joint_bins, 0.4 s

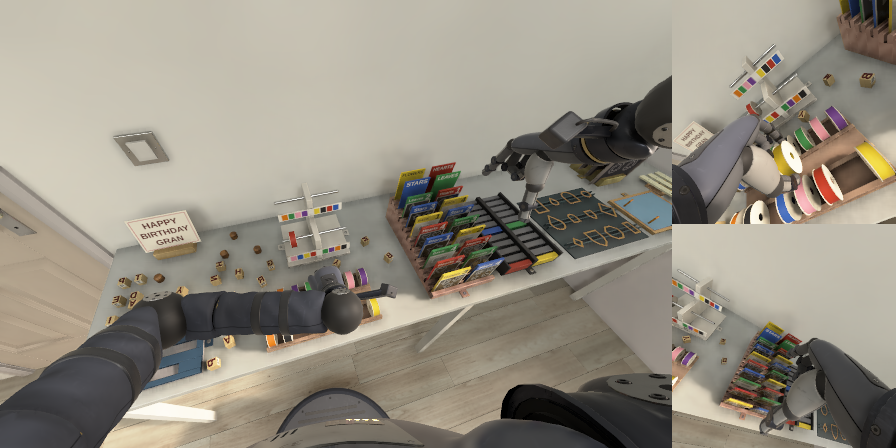R joints 23 107 -8 133 87 -62 45, 411 -348 1207, 0 0 -100, 100 0 0, 72, tips 15 -12 123, 16 105 124, 6 43 74, -10 40 67, -21 39 59. L joints 47 11 -92 110 6 -104 100, 399 -38 900, 7 1 -100, -99 -15 -7, 30, tips 15 -15 124, 16 -76 126, 6 -43 66, -9 -40 58, -21 -40 53. Torso joints 799. Base. Camera 127 -10 1506, 63 -8 -77, -13 -99 0

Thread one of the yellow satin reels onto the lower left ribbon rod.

127 128 129 128 128 128 128 190 128 128 128 128 128 128 128 128 128 128 128 128 128 128 128 138 180 125 148 114 157 125 41 128 128 128 128 128 128 128 128 127 128 127 127 128 127 127 128 128 128 128
